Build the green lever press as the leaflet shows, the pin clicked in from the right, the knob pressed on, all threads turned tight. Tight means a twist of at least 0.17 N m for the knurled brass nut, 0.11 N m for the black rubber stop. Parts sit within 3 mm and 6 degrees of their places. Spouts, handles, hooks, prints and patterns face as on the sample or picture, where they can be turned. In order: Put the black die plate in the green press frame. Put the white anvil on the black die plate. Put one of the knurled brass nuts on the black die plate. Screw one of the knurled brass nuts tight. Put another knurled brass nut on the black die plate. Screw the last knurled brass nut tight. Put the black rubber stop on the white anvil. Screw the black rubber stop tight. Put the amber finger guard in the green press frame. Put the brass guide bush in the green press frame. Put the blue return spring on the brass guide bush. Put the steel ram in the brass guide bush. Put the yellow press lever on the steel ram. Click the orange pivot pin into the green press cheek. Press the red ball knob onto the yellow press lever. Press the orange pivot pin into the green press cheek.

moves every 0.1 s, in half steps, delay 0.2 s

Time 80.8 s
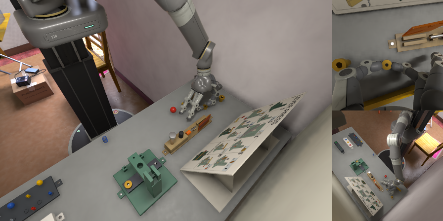C549 R546658394513594468413495451021t500475658i530613666m500519659r470615664e481518385

R486430434500522500500m500497499r500494504
R482434421500528500500t500503499i500499501m500496499
R479438415500532500500i500498501m500495498r500497502
R473448416499534501500t500504499i500496502r500495502
R466460417500536503500i500495503m500495498r500495503
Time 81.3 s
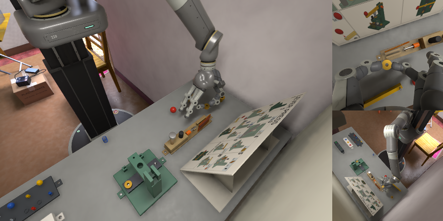C549 R542640375507594466404497472021t500475658i530607670m500519660r470607670e473503377

R461470420501536501500i500496502r500496502
R456478421500536500500i500497502r500497502
R452488426499536501500e475492468
R452494429499536501500e477496469
R449500431500536500500
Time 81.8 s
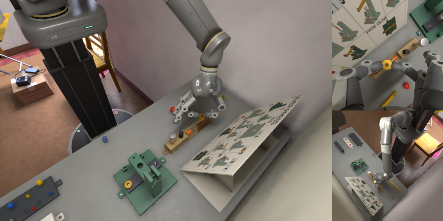C549 R532633356496594466400496503020t500475658i530601673m500519660r470602673e467498371

R447502431500536500500
R444506434500538500500
R443512439499538501500
R437520444500536503500
R433526449500536500500
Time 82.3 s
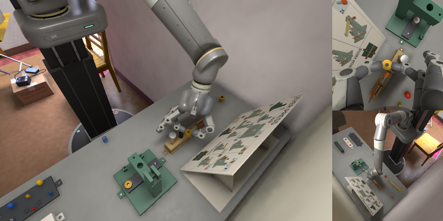C549 R517633337484594470407497538020t500475658i530601673m500519660r470601674e460497363

R427534454500536500500
R422542460500536500500
R426550467500530500500
R437556470500520500500
R453550474500512500500
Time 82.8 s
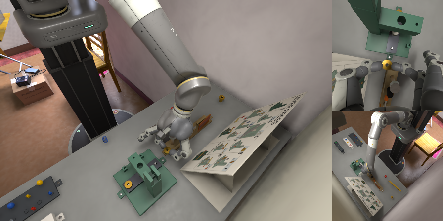C549 R497643324475594477426496567020t500475658i530601673m500519660r470601674e455500355

R473536482
R489520489
Rt500503499
Rt500502499i500503498m500496499r500503498
Ri500506497r500506497
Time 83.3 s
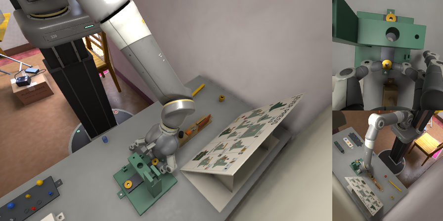C549 R488653319473594479431496572020t500475658i530601673m500519660r470601674e453507350

Ri500507496r500507496
Ri500505497r500506497
hold
Ri500502498r500502498
Ri500502499m500496498r500502498
